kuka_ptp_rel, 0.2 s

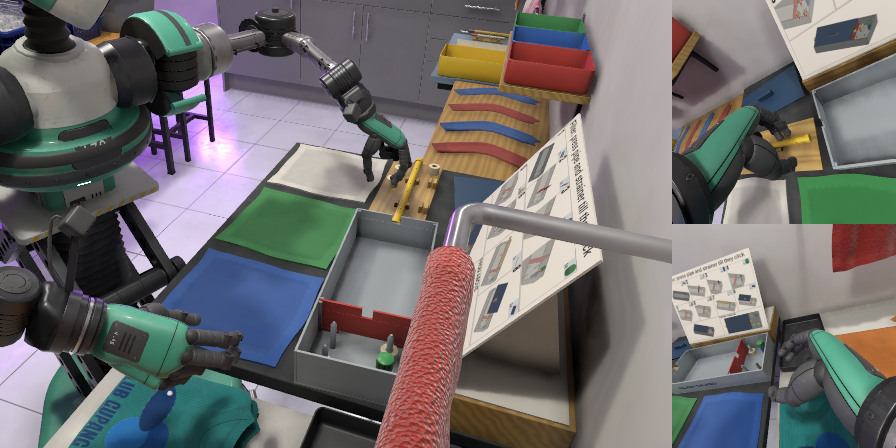R joints 138 46 -147 101 -164 -16 -27, 567 -97 181, -11 78 -62, 99 14 0, 50, tips 15 14 125, 24 79 126, 6 79 125, -10 40 66, -21 39 60. L joints 94 99 -86 126 58 -78 73, 425 446 128, -2 -3 -100, -73 -68 4, 34, tips 15 -22 124, 24 -71 126, 6 -71 126, -10 -41 66, -22 -39 59. Torso joints 226. Base. Camera 969 -353 664, -53 63 -57, 75 66 4

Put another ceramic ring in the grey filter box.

L: PTP_REL {A1 0.39, A2 6.40, A3 -0.57, A4 -1.47, A5 1.93, A6 4.57, A7 -7.26}
L: GRIP(34.2)
